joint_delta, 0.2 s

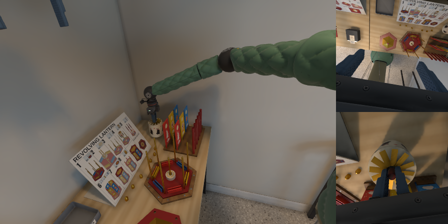R joints 77 58 -100 68 91 -68 2, 855 -639 141, 0 0 -100, 14 -99 0, 15. L joints 120 20 -93 89 -62 97 -110, 738 -65 746, 0 0 -100, 0 -100 0, 110. Torso joints 871. Base. Camera 350 162 710, 39 -79 -48, -92 -39 -9

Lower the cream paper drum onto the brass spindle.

R538520504534499459511494 B500500500
